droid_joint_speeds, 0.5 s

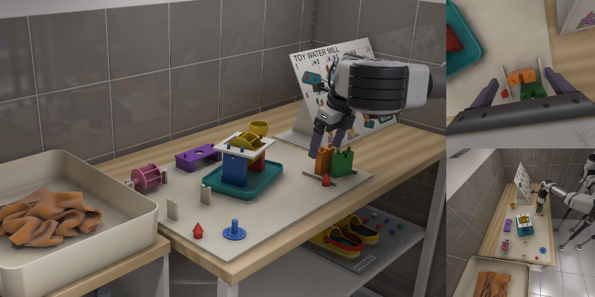R joints -77 96 97 141 103 75 -60, 591 30 77, 21 -3 -98, -11 -99 0, 97. Torso joints 640. Base. Camera 27 1183 590, 57 -73 -38, -78 -62 2

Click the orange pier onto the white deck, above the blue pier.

[0.04, -0.07, 0.17, -0.04, 0.18, -0.05, -0.02, 0.25, 0.000, 0.000, 0.000, 0.000]
